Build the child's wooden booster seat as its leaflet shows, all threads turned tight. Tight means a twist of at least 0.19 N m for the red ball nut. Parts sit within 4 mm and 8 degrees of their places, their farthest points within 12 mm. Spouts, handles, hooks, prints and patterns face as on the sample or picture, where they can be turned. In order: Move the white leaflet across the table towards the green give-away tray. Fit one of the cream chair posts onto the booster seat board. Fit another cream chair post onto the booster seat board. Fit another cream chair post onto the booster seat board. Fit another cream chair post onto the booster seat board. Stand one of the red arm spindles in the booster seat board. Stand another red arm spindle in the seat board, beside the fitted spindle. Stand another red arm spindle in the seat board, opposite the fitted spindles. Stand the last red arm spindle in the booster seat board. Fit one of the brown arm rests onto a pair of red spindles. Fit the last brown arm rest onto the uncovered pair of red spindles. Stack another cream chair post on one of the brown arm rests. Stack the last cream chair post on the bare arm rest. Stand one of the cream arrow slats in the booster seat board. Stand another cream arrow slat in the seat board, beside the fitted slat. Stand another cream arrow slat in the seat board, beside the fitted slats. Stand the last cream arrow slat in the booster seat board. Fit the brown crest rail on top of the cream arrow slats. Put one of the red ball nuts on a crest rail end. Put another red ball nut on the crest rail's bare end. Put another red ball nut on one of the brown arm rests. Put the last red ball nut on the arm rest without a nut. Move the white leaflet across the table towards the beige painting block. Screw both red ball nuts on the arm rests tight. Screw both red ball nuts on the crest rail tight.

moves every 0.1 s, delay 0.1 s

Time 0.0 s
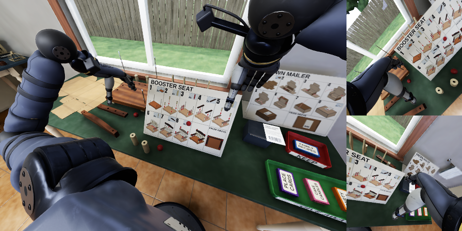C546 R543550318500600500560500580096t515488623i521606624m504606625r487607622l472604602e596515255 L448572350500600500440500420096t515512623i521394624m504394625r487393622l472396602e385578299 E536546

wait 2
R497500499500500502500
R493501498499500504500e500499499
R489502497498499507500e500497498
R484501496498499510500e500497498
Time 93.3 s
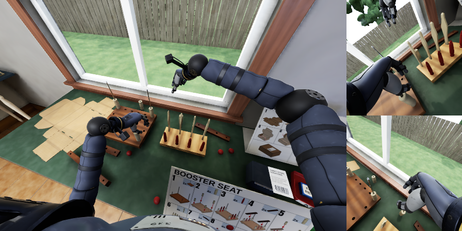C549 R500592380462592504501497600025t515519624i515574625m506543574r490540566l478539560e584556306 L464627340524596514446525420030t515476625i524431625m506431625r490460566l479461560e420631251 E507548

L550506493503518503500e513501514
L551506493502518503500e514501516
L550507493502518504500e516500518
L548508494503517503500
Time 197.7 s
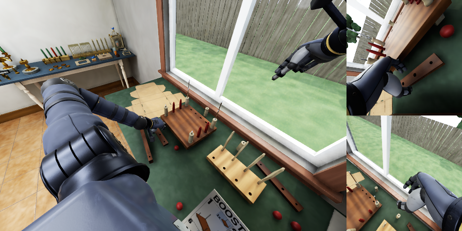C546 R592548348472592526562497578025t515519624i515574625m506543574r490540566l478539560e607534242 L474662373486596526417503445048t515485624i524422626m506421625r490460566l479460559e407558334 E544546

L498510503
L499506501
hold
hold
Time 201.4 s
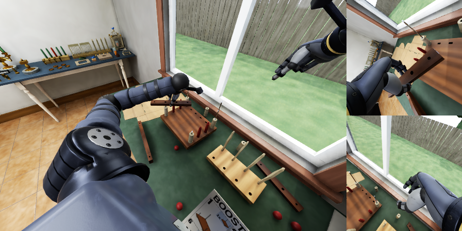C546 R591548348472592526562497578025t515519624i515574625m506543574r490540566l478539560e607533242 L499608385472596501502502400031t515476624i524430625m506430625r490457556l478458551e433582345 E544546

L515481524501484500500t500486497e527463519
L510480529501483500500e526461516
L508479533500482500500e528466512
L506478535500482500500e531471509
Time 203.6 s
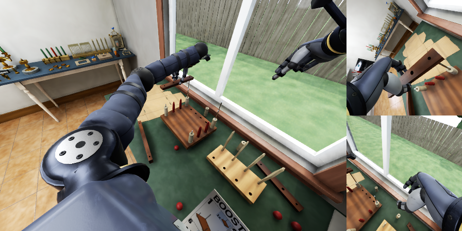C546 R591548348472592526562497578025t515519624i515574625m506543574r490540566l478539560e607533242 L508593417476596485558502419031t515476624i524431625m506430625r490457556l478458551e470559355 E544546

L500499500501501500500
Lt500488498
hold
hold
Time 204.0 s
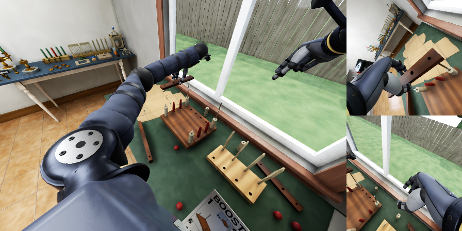C546 R591548348472592526562497578025t515519624i515574625m506543574r490540566l478539560e607533242 L508593417476596487558503418031t515477624i524431625m506430625r490457556l478458551e469559355 E544546

L500501500t500488497i499504499
L500502500500499499500t500490497m500506498
L500504500t500491498i500503499m500505498
L500506500t500490498
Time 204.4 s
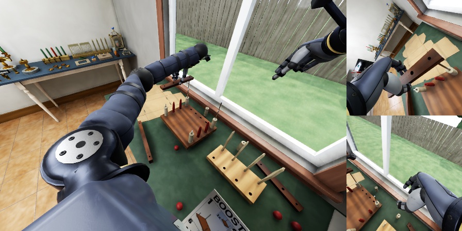C546 R591548348472592526562497578025t515519624i515574625m506543574r490540566l478539560e607533242 L508594417476596487558503419031t515477624i523431625m506430625r490457556l478458551e469559355 E544546

L500507500t500485497i500506499m500508498
L500506500t500481495i499508498m500510497
L500505500t500483496i499507499m500509497
L500504500t500488497i499505499m500507497
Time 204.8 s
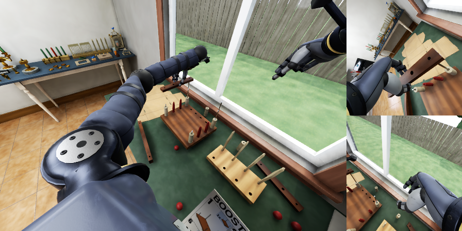C546 R591548348472592526562497578025t515519624i515574625m506543574r490540566l478539560e607533242 L508597417476596487558503419031t515476624i524431625m506430625r490457556l478458551e469561355 E544546

L500502499t500489498i499504499
L500501499t500490498m500506498
Li500504499
Lt501488497
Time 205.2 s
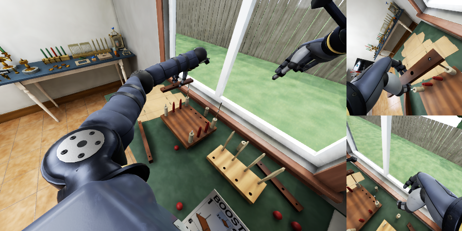C546 R591548348472592526562497578025t515519624i515574625m506543574r490540566l478539560e607533242 L508598417476596487558503419031t515477624i523431625m506430625r490457556l478458551e469561355 E544546

L500501500m500507498
L500508500
L500516499
L500522499501500500500t500487497i499505499
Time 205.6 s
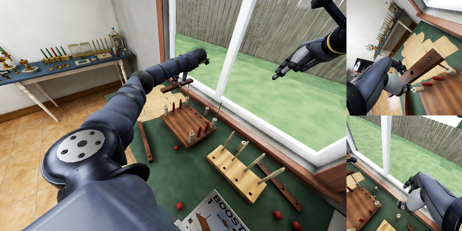C546 R591548348472592526562497578025t515519624i515574625m506543574r490540566l478539560e607533242 L508600417476596487558503419031t515476624i524430625m507430625r490457556l478458551e469562355 E544546

L500524500501500499500
L500525500
L500525500t501487497
L500525499501500499500
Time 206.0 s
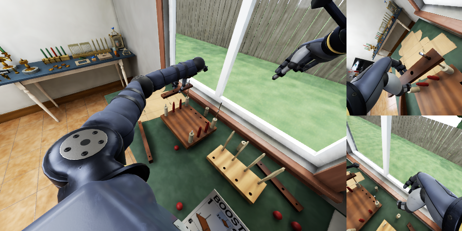C546 R591548348472592526562497578025t515519624i515574625m506543574r490540566l478539560e607533242 L508612417477597487558503419031t515476624i523430625m507430625r490457556l478458551e468568354 E544546

L500524499e498507499
L499521499500499499500
L499516500t501486497i500506499m499508497
L501509500t501487497i500505499
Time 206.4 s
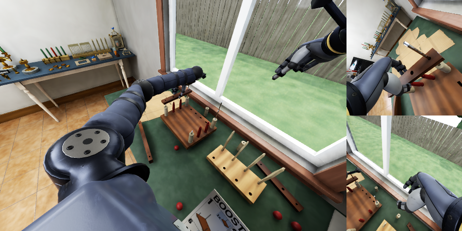C546 R591548348472592526562497578025t515519624i515574625m506543574r490540566l478539560e607533242 L508622417478597488559503419031t515476624i523430625m507430625r490457556l478458551e468571354 E544546

hold
Lm500507498
hold
hold
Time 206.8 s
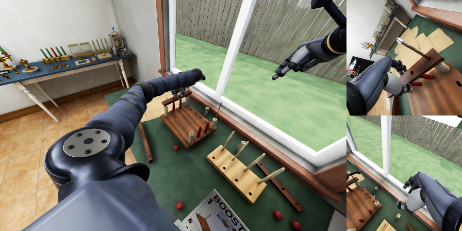C546 R591548348472592526562497578025t515519624i515574625m506543574r490540566l478539560e607533242 L508623417478597488559503419031t515476624i524430625m506430625r490457556l478458551e468572354 E544546

hold
L499501499500501500500
L499502499
L499505500
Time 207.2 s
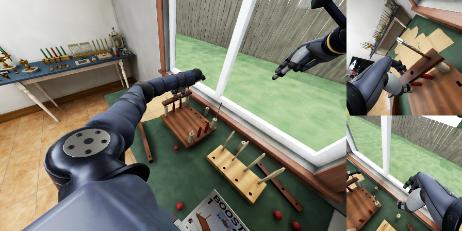C546 R591548348472592526562497578025t515519624i515574625m506543574r490540566l478539560e607533242 L508624417478597488559503419031t516476624i524430625m506430625r490457556l478458551e468572354 E544546

L500507500
L501508500
L500507500
L500504499
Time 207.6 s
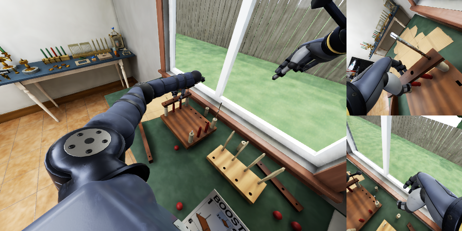C546 R591548348472592526562497578025t515519624i515574625m506543574r490540566l478539560e607533242 L508627417478597488558503419031t516476624i524430625m506430625r490457556l478458551e468573353 E544546

hold
hold
hold
L500503500
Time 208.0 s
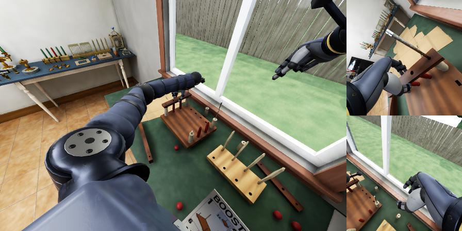C546 R591548348472592526562497578025t515519624i515574625m506543574r490540566l478539560e607533242 L508628417478597488558503419031t516476624i524430625m506430625r490457556l478458551e468574353 E544546

L500507500500501501500
L500508500499501502500
L500508500t500486497m500508498
L500506500500500501500
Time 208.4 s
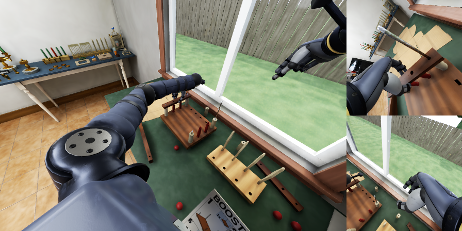C546 R591548348472592526562497578025t515519624i515574625m506543574r490540566l478539560e607533242 L508631417477596487558503418031t516476624i524431625m506430625r490457556l478458551e470575353 E544546

Lt501484496i499507499m499509497
Lt501482495i499508498m499510496
Lt501481495
Lt501482496
L499502500
